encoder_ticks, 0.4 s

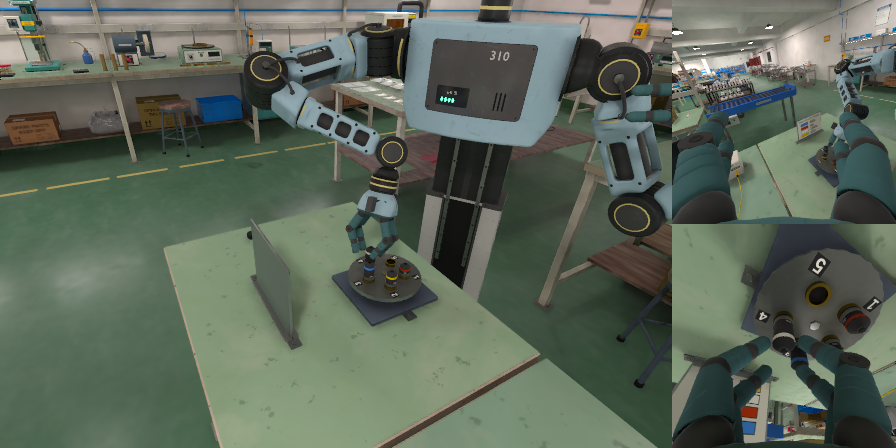R joints 82 41 -127 140 -148 77 -153, 302 -132 102, 35 -2 -94, 6 100 1, 28, tips 18 -21 131, 19 22 131, -19 21 131, -19 -22 131. L joints -1 22 61 135 -57 99 -128, 309 290 476, 49 -87 -7, -87 -47 -16, 112, tips 19 66 131, 19 -66 131, -19 -66 131, -19 66 131. Torso joints 794. Base. Camera 975 134 596, -76 -40 -51, -47 88 2
2980,2518,599,3636,361,2928,308,28,18,-21,131,19,22,131,-19,21,131,-19,-22,131,2036,2300,2740,3579,1395,3172,596,112,19,66,131,19,-66,131,-19,-66,131,-19,66,131,794,0,0,2048

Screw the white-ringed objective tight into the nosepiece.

2969,2512,613,3630,372,2947,340,18,18,-16,131,19,16,131,-19,15,131,-19,-17,131,2036,2300,2740,3579,1395,3172,596,112,19,66,131,19,-66,131,-19,-66,131,-19,66,131,794,0,0,2048
